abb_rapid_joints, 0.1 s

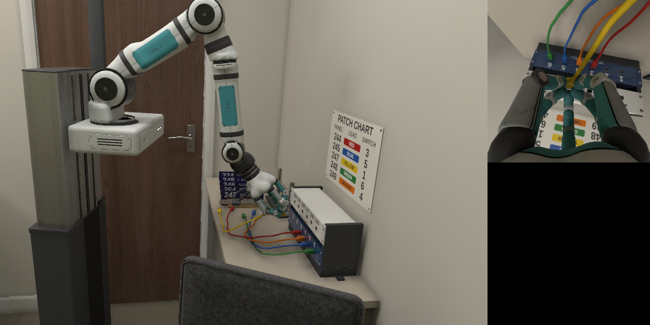R joints 0 46 126 1 -33 -54, 601 -1 168, 65 -1 -76, 45 81 38, 9, tips 0 -17 144, 18 1 143, 7 8 140, -6 8 141, -9 -5 140. Torso joints 868. Base. Camera 500 -1167 651, -2 96 -27, 100 4 5
MoveAbsJ [-0.1,45.8,126.1,0.9,-32.8,-54.4], vmax, fine, tool0;
g_MoveTo 8.8;
Set_thumb [0.0,-17.4,144.1];
Set_index [17.8,1.5,143.2];
Set_middle [6.6,8.1,140.5];
Set_ring [-5.7,7.5,140.7];
Set_little [-9.1,-4.5,140.3];
Set_torso [868.0];
Set_base [0.0,0.0,0.0];

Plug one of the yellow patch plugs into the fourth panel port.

MoveAbsJ [0.5,47.1,122.2,-7.9,-29.9,-53.6], vmax, fine, tool0;
g_MoveTo 0.0;
Set_thumb [0.0,-11.5,140.7];
Set_index [6.0,-1.8,138.1];
Set_middle [3.8,5.3,138.4];
Set_ring [-3.0,4.0,138.4];
Set_little [-6.5,-1.5,138.4];
Set_base [0.1,0.0,0.0];
